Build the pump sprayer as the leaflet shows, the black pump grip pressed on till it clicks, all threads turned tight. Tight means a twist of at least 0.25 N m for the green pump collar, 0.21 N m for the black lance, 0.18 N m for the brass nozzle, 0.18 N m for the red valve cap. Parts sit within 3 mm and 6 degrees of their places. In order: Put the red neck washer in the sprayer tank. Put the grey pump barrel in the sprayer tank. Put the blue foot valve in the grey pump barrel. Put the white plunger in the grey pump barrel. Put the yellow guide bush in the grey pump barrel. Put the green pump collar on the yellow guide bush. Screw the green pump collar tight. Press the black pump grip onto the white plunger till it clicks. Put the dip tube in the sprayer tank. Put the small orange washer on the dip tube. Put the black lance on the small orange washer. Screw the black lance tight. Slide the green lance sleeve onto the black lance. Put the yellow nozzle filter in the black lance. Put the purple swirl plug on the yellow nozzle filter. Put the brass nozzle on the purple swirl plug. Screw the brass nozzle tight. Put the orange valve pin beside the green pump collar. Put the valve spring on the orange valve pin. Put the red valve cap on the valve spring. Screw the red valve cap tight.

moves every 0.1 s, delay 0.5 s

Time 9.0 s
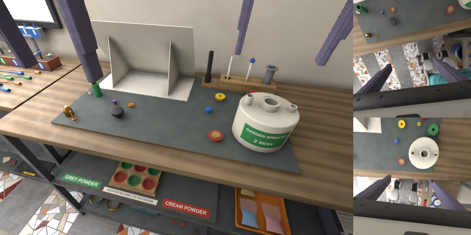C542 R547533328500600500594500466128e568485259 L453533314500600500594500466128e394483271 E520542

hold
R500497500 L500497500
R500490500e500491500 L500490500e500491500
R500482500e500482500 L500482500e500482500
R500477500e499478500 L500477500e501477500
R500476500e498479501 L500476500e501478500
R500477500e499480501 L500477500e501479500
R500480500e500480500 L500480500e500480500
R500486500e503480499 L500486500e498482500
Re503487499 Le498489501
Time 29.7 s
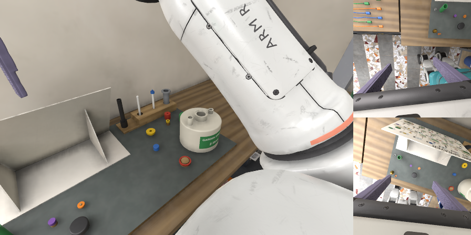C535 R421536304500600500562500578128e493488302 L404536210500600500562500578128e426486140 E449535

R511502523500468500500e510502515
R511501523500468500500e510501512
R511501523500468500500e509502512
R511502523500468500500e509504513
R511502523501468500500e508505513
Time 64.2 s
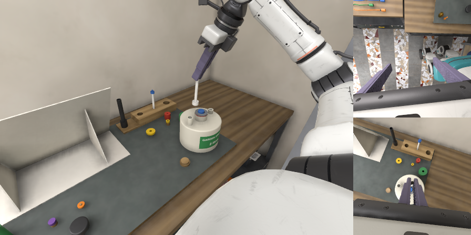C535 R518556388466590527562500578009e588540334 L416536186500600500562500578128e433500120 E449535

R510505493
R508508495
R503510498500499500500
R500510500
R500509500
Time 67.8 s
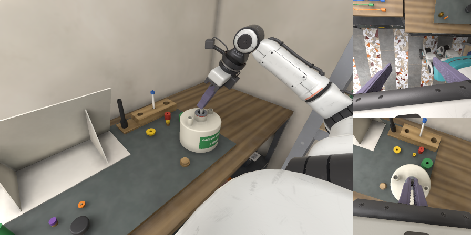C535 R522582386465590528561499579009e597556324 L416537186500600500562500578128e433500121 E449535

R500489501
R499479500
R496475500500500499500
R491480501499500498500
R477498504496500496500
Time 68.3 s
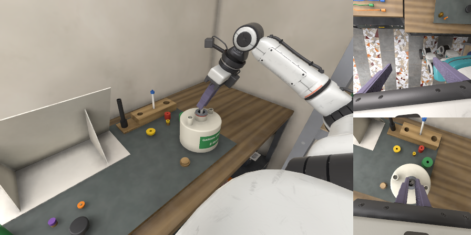C535 R523582385467591526562500579017e596555324 L416536186500600500562500578128e433500120 E449535

R463518506494500493500
R457531507494500491500
R457537507494499492539
R458540507494499493500e457469521
R459540507494500493500e450475520
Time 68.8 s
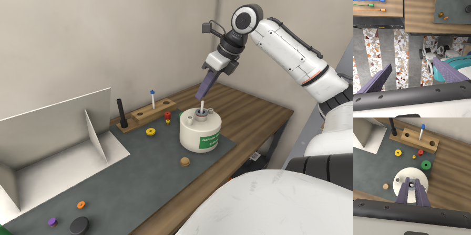C535 R519572386468591525562500579018e593549328 L415536186500600500562500578128e433500120 E449535

R459538507495500492500e443486519
R459540506494500493500
R460539507494500493500
R463535507495500493500
R469528505497500495500
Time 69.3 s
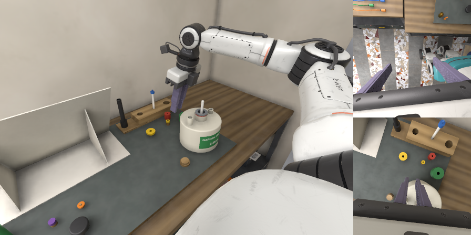C535 R497590389483598513561500579032e575531341 L416536186500600500562500578128e433500120 E449535

R478520503498500497500
R489510502
R497503501500500500500
hold
R500500500
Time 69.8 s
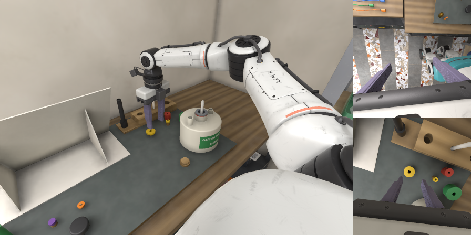C535 R476610392498600501561500579057e541529348 L416536186500600500562500578128e433500120 E449535

R500501500
R500508500
R500515500
R499515500
R500511500500500500496
R500505500
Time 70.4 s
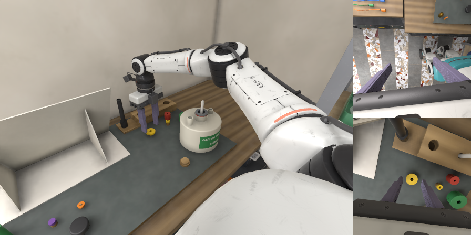C535 R472614393500600500561500579057e530533348 L416536186500600500562500578128e433500120 E449535

hold
R500500500
R500500500500500500496
hold
R500500500500500500496
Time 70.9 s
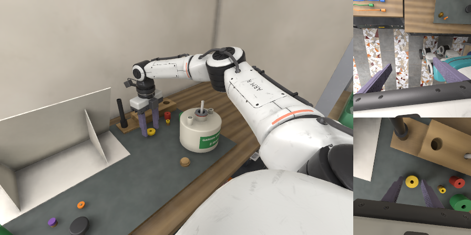C535 R472620393500600500561500579057e530535348 L416536186500600500562500578128e433500120 E449535

hold
R500500500500500500496
hold
R500500500500500500496
hold
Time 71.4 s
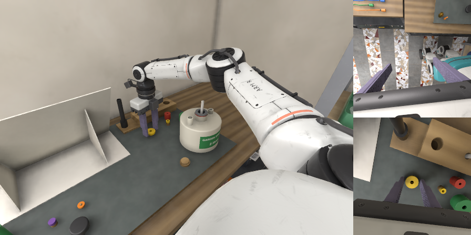C535 R472620393500600500561500579049e530535348 L416536186500600500562500578128e433500120 E449535

R500500500500500500496
hold
R500499500
R500491500e501493499
R502481500e505488499
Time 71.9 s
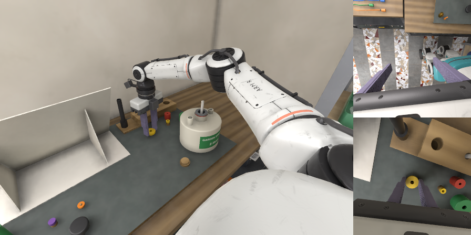C535 R472620393500600500561500579039e530535348 L416536186500600500562500578128e433500120 E449535

R513473498e519485500
R526469497e531484501
R536465496e541484499
R541461496e544485496
R542459495
R542459495
R542459495
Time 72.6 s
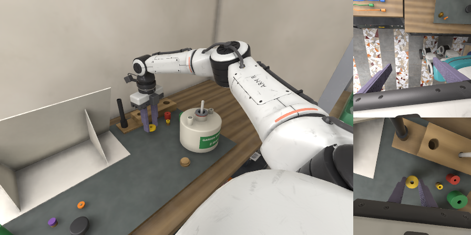C535 R474613393500600501561500579038e533531348 L416536186500600500562500578128e433500120 E449535

R542459495
R541461495
R538463496
R531470497
R522479497
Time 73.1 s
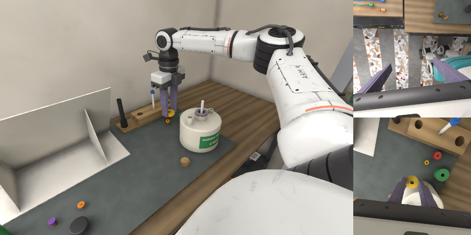C535 R498590390499600501561500579038e561524345 L416536186500600500562500578128e433500120 E449535

R512490499
hold
R500499500
hold
R500500499
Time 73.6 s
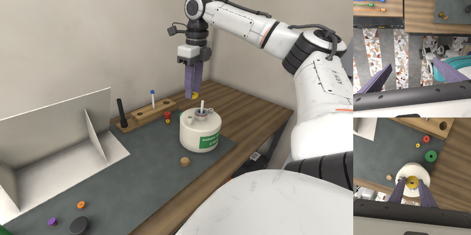C535 R516572388499600500561500579038e571526341 L415536186500600500562500578128e433500120 E449535

R506501495
R512503492
R512504492
R507505494
R503505497
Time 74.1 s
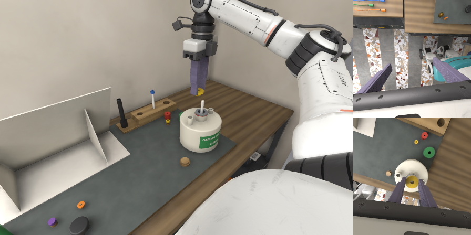C535 R519569388500600500561500579038e573526341 L416536186500600500562500578128e433500120 E449535

R501506500
R500506501
R500507500
R500508500
R500510500
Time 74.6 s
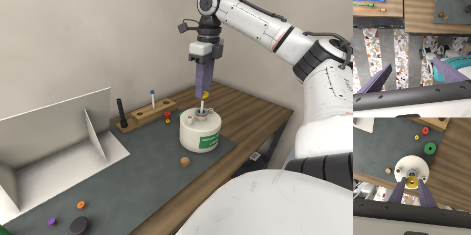C535 R523571384500600500561500579038e578530339 L416536186500600500562500578128e433500120 E449535

R499513500
R499516501
R500518501
R500517500
R500514500
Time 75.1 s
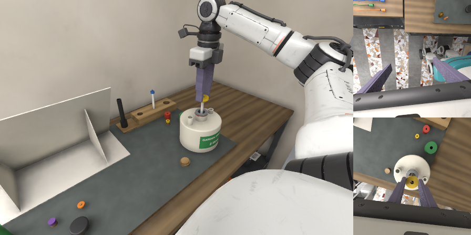C535 R523574384500600500561500579038e578531339 L416536186500600500562500578128e433500120 E449535

R499511500
R500510500
R500508500
R500505500
hold
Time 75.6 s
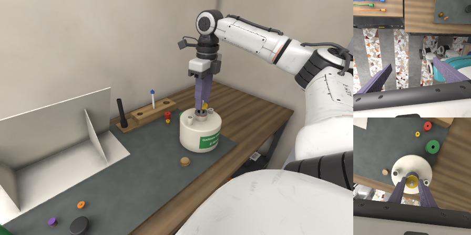C535 R523583385500600500561500579038e580534339 L416536186500600500562500578128e433500120 E449535

hold
hold
R500500500500500500510
R500500500500500500509
hold
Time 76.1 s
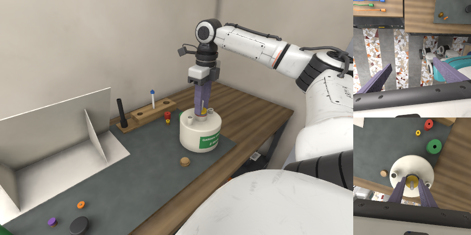C535 R523588385500600500561500579038e580535338 L416536186500600500562500578128e433500120 E449535

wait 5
R500494500
R500484500
R500477500e496490501
R500475500
R499475503
